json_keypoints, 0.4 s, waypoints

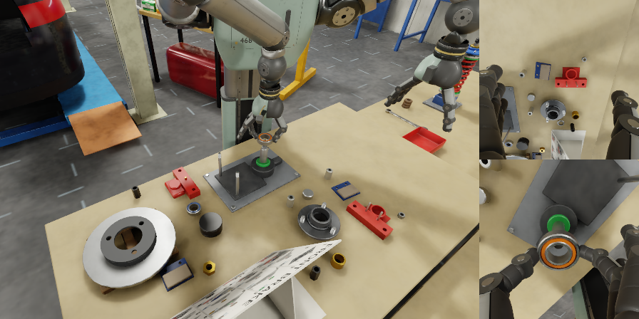R 269 -6 160, 1 -1 -100, -41 -91 0, 43, tips 0 -32 144, 23 79 145, 0 29 146, -23 79 145. L 414 361 316, 0 2 -100, 91 41 1, 126, tips 0 76 145, 23 -74 147, 0 -74 147, -23 -74 147. Base. Camera 968 -192 707, -73 11 -67, 14 99 1
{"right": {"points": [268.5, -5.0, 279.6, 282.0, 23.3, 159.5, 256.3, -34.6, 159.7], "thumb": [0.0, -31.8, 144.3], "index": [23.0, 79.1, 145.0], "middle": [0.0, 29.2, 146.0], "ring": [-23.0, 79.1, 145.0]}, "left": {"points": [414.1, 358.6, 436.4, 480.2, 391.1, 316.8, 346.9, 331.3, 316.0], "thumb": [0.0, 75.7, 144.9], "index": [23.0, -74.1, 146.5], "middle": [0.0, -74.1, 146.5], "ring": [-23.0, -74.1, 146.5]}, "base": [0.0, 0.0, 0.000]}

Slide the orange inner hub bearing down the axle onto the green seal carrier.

{"right": {"points": [268.5, -2.2, 241.2, 278.8, 18.3, 120.9, 258.9, -26.3, 121.5], "thumb": [0.0, -3.5, 134.4], "index": [23.0, 79.0, 145.0], "middle": [0.0, -11.0, 128.0], "ring": [-23.0, 79.0, 145.0]}, "left": {"points": [414.0, 358.8, 436.3, 480.2, 391.3, 316.7, 346.9, 331.5, 316.0]}, "base": [0.0, 0.1, 0.000]}
